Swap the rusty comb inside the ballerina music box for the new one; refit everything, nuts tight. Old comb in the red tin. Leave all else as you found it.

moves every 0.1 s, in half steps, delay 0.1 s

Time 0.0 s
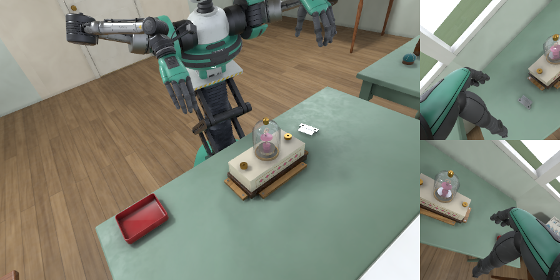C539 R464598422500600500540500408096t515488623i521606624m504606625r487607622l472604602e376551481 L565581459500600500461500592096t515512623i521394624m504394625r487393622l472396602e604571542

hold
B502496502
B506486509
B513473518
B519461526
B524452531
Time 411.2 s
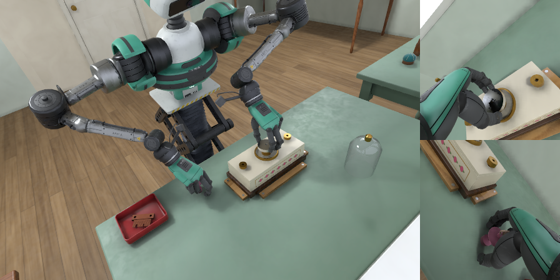C539 R462663387500600500587500450056t515511625i524582625m506582625r490541566l478539560e362586413 L520639403504600496443505582045t515486624i523426625m506425625r490457555l478458551e559568488

hold
hold
L503502500
hold
L503504500
Lt499484498i500506499m500506499
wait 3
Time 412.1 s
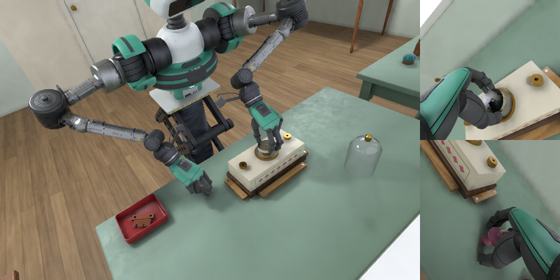C539 R462663387500600500587500450056t515511625i524582625m506582625r490541566l478539560e362586413 L520639403504600496443505582045t515486624i524426625m506425625r490457555l478458551e559568488

L503502500
hold
L503504500
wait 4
L503502500
hold
L503504500
hold
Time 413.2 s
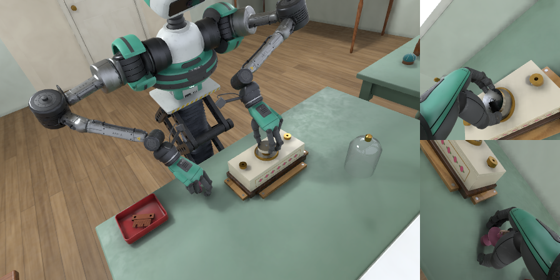C539 R462663387500600500587500450056t515511625i524582625m506582625r490541566l478539560e362586413 L520640403504600496443505582045t515486624i524426625m507425625r490457555l478458551e559568488

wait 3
L503502500
hold
hold
L503502500
hold
L503504500
hold
hold
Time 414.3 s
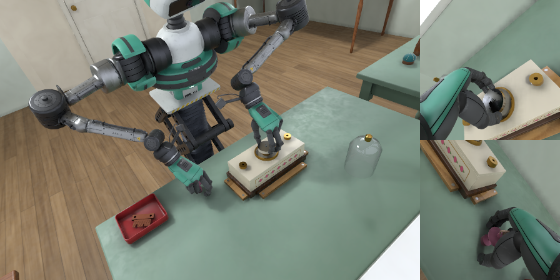C539 R462663387500600500587500450056t515511625i524582625m506582625r490541566l478539560e362586413 L520640403504600496443505582045t515486624i524426625m507425625r490457555l478458551e559569488

hold
Lt501484498
hold
L503502500
hold
L502502499
L502502499
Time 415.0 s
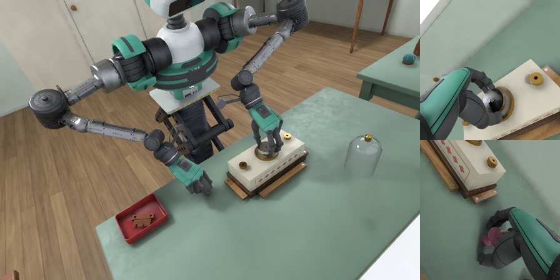C539 R462663387500600500587500450056t515511625i524582625m506582625r490541566l478539560e362586413 L520641403504600496443505582045t516486624i524426625m506425625r490457555l478458551e559569487

hold
hold
L503502500
hold
hold
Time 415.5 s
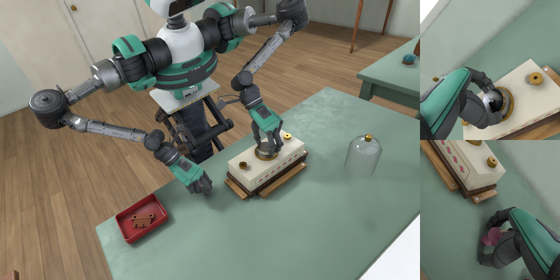C539 R462663387500600500587500450056t515511625i524582625m506582625r490541566l478539560e362586413 L520641403504600496443505582045t516486624i524426625m506425625r490457555l478458551e559569487

hold
L502502499
L502504499
hold
L500504500
hold
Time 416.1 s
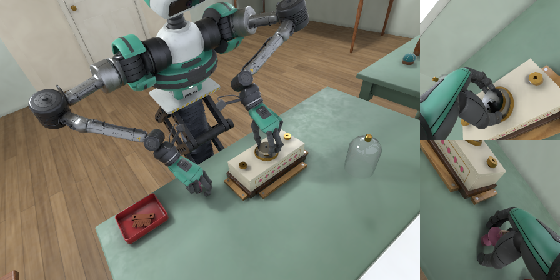C539 R462663387500600500587500450056t515511625i524582625m506582625r490541566l478539560e362586413 L520641403504600496443505582045t515486624i524426625m506425625r490457555l478458551e559569487

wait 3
L501502502
hold
L500500500
L501498502
L501500502
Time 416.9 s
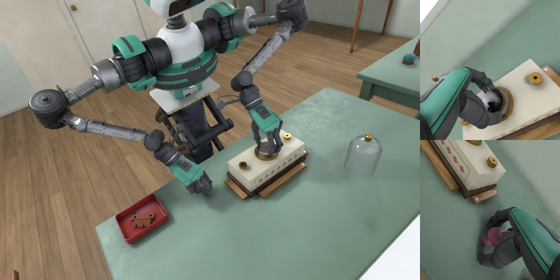C539 R462663387500600500587500450056t515511625i524582625m506582625r490541566l478539560e362586413 L520641403504600497443505582045t515486624i524426625m506425625r490457555l478458551e559569487

L501502502
L498504501
hold
L501504502
L503500500
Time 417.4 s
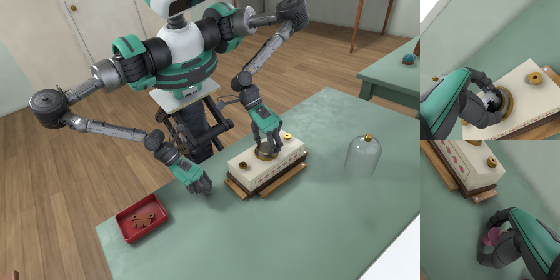C539 R462663387500600500587500450056t515511625i524582625m506582625r490541566l478539560e362586413 L520642403504600496443505582045t515485624i524426625m506425625r490457555l478458551e559570487

L501500502
L500500503
L498502501
hold
L500504500
L501504502
L502500499
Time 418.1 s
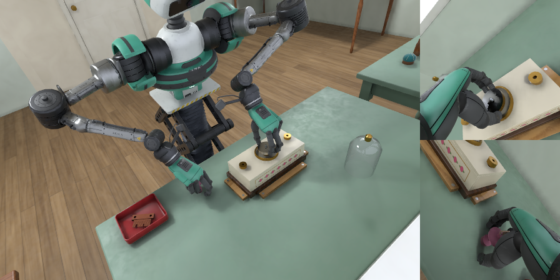C539 R462663387500600500587500450056t515511625i524582625m506582625r490541566l478539560e362586413 L520642403504600496443505582045t515485624i524426625m506425625r490457555l478458551e559570487

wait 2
L500502500
hold
L502504499
L502502499
L500500497
hold
L500500500
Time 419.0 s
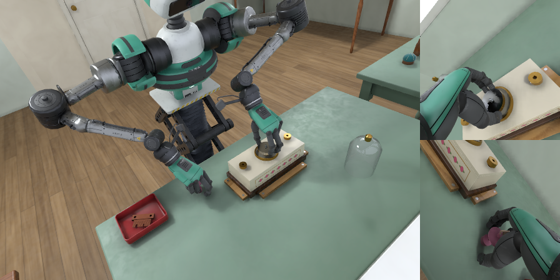C539 R462663387500600500587500450056t515511625i524582625m506582625r490541566l478539560e362586413 L520642403504600497443505582045t515485624i524426625m506425625r490457555l478458551e559570487

L500502500
hold
hold
hold
L500500500
hold
hold
L500502500
hold
hold
L500500503
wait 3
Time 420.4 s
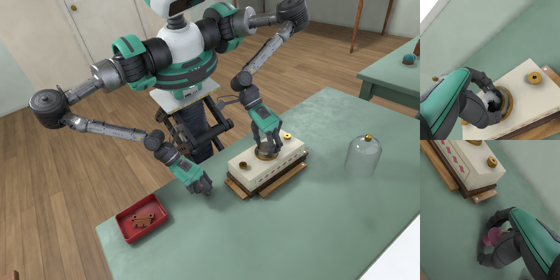C539 R462663387500600500587500450056t515511625i524582625m506582625r490541566l478539560e362586413 L520642403504600496443505582045t515485624i524426625m506425625r490457555l478458551e559570487

L500502500
L500504500
L501502502
L500500503
hold
Lm499508498
L500502500
hold
L501504502
L504502502
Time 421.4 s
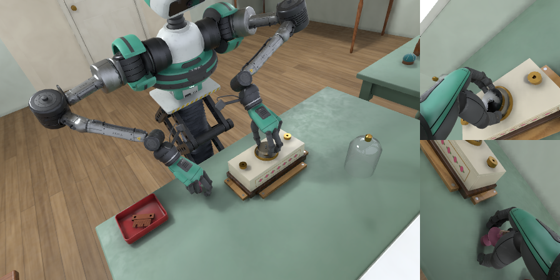C539 R462663387500600500587500450056t515511625i524582625m506582625r490541566l478539560e362586413 L520642403504600496443505582044t515485624i524426625m506425625r490457555l478458551e559570487

L504500502
L503500500
hold
L500502500
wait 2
L504500502
L504500499
L502500499
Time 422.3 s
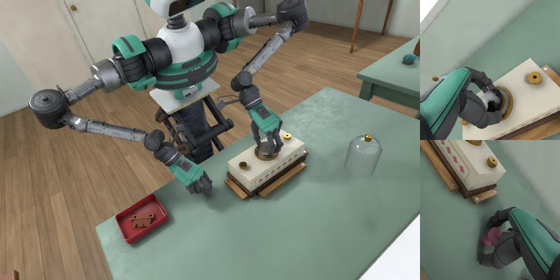C539 R462663387500600500587500450056t515511625i524582625m506582625r490541566l478539560e362586413 L520642403504600496443505582045t516485624i524426625m505425625r490457555l478458551e559570487

hold
L502502499
L502504499
L503502500t498485498m501507498
L504500499
L503500498
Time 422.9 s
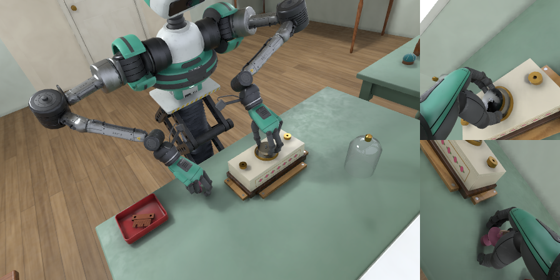C539 R462663387500600500587500450056t515511625i524582625m506582625r490541566l478539560e362586413 L520642403504600496443505582044t516485624i524426625m506425625r490457555l478458551e559570487

hold
L502500499
L502502499
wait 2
L503498498
L503500498
L502500499t501485498
L502502499
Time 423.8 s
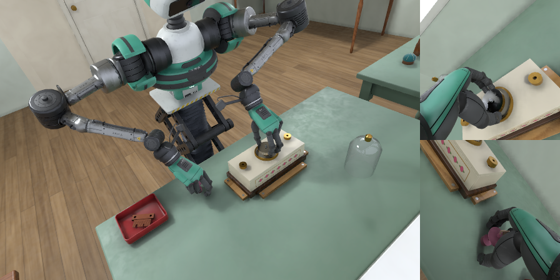C539 R462663387500600500587500450056t515511625i524582625m506582625r490541566l478539560e362586413 L520642403504600497443505582045t514486624i524426625m506425625r490457555l478458551e559570487

hold
L500504500
L502502499
L503500498
L502500499
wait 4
L500500497t502484498
L500498497
L500500500
hold
L500502500
L500504500
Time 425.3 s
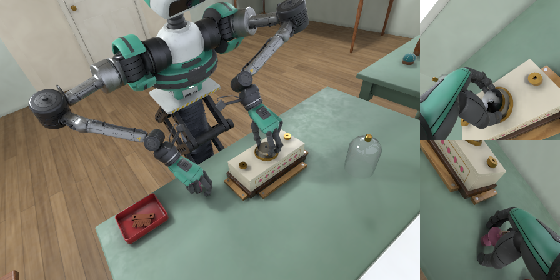C539 R462663387500600500587500450056t515511625i524582625m506582625r490541566l478539560e362586413 L520642403504600496443505582044t515486624i524427625m506425625r490457555l478458551e559571487

L500504497
L500500497
L498498501
L498500501
L498502501
hold
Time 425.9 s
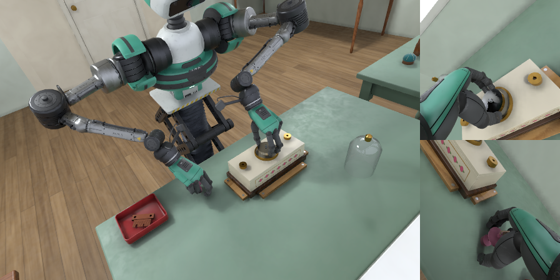C539 R462663387500600500587500450056t515511625i524582625m506582625r490541566l478539560e362586413 L520642403504600496443505582044t515485624i524426625m506425625r490457555l478458551e559571487

L498504501
hold
L498500501
hold
hold
L500502500
hold
L500504500
L500502500
L500500503
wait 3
L500502500
L500504500
L500502503
L501500504
L501500502
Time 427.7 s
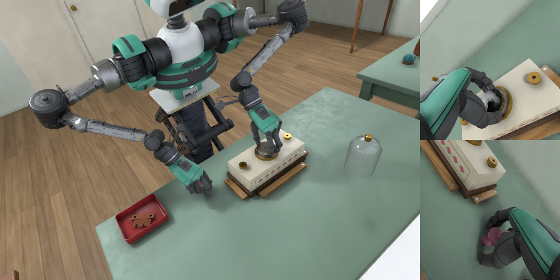C539 R462663387500600500587500450056t515511625i524582625m506582625r490541566l478539560e362586413 L520642403504600496443505582044t515485624i524426625m506425625r490457555l478458551e559571487

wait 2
L500502500
hold
L501500504
L503500505
L503498505
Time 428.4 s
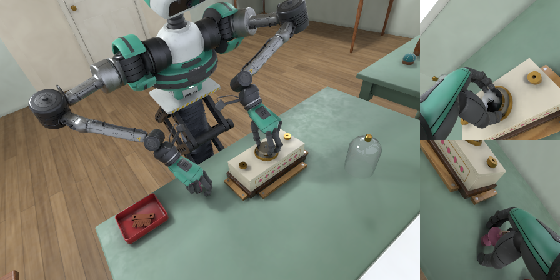C539 R462663387500600500587500450056t515511625i524582625m506582625r490541566l478539560e362586413 L520642403504600496443505582044t516484624i524425625m506424625r490457555l478458551e559571487

L502496503
hold
L503498500
L502500499
L503502500
L501504502t499487498i498508499
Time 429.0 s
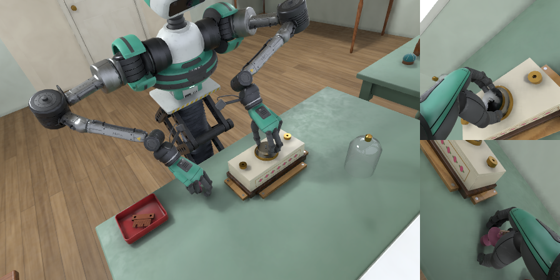C539 R462663387500600500587500450056t515511625i524582625m506582625r490541566l478539560e362586413 L520642403504600497443505582044t517484625i525425625m507424625r490457555l478458551e560571488

hold
L504502502
L508500504
L504498502
L500500500t497486497
hold
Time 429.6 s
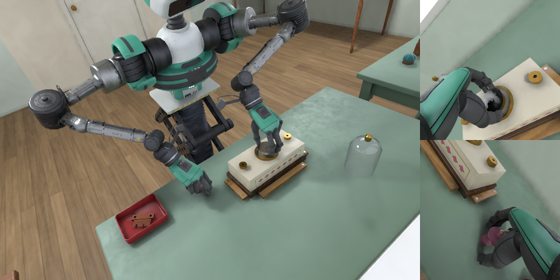C539 R462663387500600500587500450056t515511625i524582625m506582625r490541566l478539560e362586413 L520642403504600496443505582044t518484625i524425625m507424625r490457555l478458551e560571488

L501502502
L501502502
L501504502
L504502502
L507500503
L504498502
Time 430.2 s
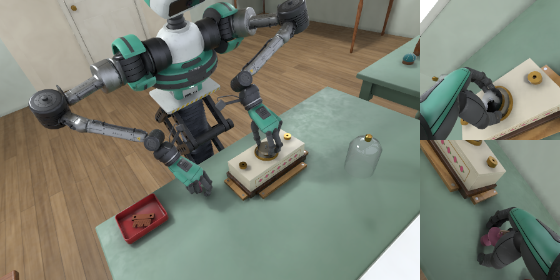C539 R462663387500600500587500450056t515511625i524582625m506582625r490541566l478539560e362586413 L520642403504600496443505582044t515485624i524426625m507424625r490457555l478458551e560571487

L501500502
hold
L501502502
L502504499
L503502500
L506500501
L503500500i499506499
hold
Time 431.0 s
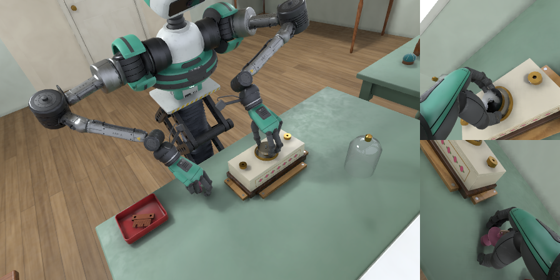C539 R462663387500600500587500450056t515511625i524582625m506582625r490541566l478539560e362586413 L520642403504600496443505582044t515485624i524426625m506425625r490457555l478458551e560571487

hold
L502502499
L502504499
L503502500
L504498499
L503500498
hold
L502500499
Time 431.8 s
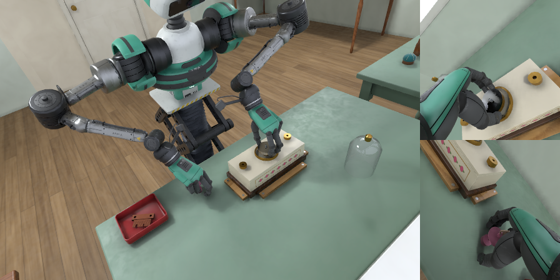C539 R462663387500600500587500450056t515511625i524582625m506582625r490541566l478539560e362586413 L520642403504600496443505582044t514485624i524427625m506425625r490457555l478458551e559572487

hold
Lt501485498
hold
Rt500501500i500499500 Li499505500m500506499
Rt500505500i500495500m500495500 L502502499t500493500i500502500m500503500
Lt499500500i500500499m500499500
Rt500505500i500495500m500495500 Lt500501500i500499500
Rt500504500i500495500m500495500 Lt500501500i500498500m500498500
Rt500504500i500495500m500495500 Lt500501500i500497500m500498500
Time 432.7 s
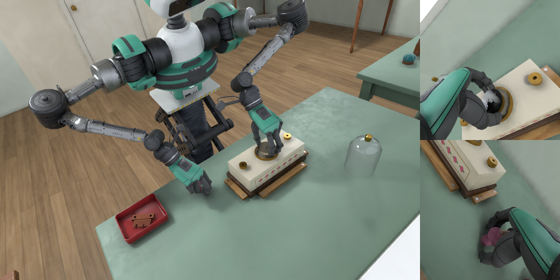C539 R462663387500600500587500450046t515516625i524577625m506577625r490541566l478539560e362586413 L520642402504600496443505582047t514488624i524426625m506424625r490457555l478458551e559572487

Rt500504500i500495500m500495500 Lt500502500i500496500m500496500
Rt500504500i500495500m500495500 L498486501t500504500i500493500m500494500r500501502l500501501
Rt500504500i500495500m500495500 L498464501r500502506l501502505
Rt500505500i500495500m500495500 L512454499t500501500m500497500r500502504l501502504
Rt500505500i500495500m500495500 L531456495t500498500r500501507l501501506
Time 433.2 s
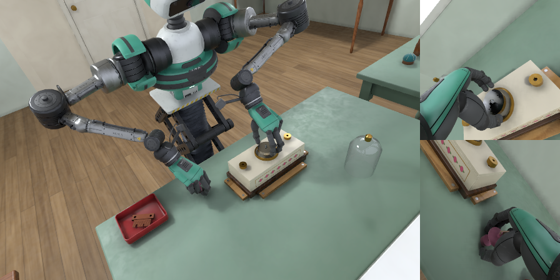C539 R462663387500600500587500450032t515522625i524569625m506569625r490541566l478539560e362586413 L520639402504600496443505582058t514491624i524418625m507418625r490458558l478459552e560571488

Rt500505500i500495500m500495500 L559466490501500502500r500501505
Rt500505500i500495500m500495500 L586472486r500501505l500501504e521490537
Rt500505500i500495500m500495500 L603476486503500500500r500500502l500500502e522496538
Rt500505500i500495500m500495500 L607478485r500500501e520500535
Rt500502500i500499500m500499500 L609484484501500502500l501500500e516502530
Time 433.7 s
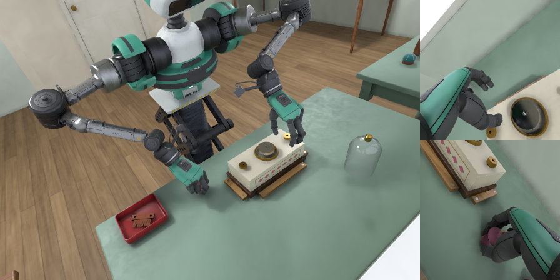C539 R462663387500600500587500450019t515528625i524562626m506562626r490541566l478539560e362586413 L537630400503600497443504582057t515490624i524418625m507417625r490460566l478461559e564568495

Rt500508498i499498499m500497498l501501499 L609482481501500502500
Rt501513496i499496498m500495497r500500497l501500497 L608482483501500502500
Rt501516495i499493498m500493497l501500497 L606484484
R500486500500502500500i499493498r500500497l501500497 L608484483501500502500
R500466497500508500500i499492498m499491497r500500497l501500497 L608482483
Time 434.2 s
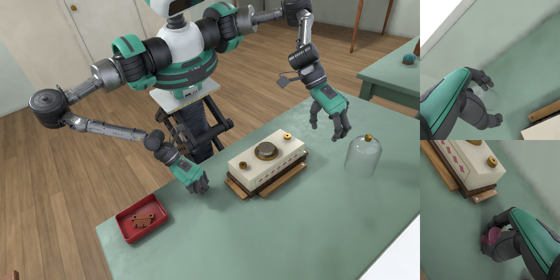C539 R462663387500600500587500450016t516530624i524561625m507561625r490541563l479539557e362585413 L565626395501600499443501582057t515490624i524417625m507417625r490460566l479461559e567570500

R497444490500518500500 L597488485
R496424481500528500500r500500497l500500498 L585492489500500500500
R496414473500532500500 L565500491
R496410471500534500500t501515496r500501497l500500498 L544506493
R494418470500534500500 L525508494
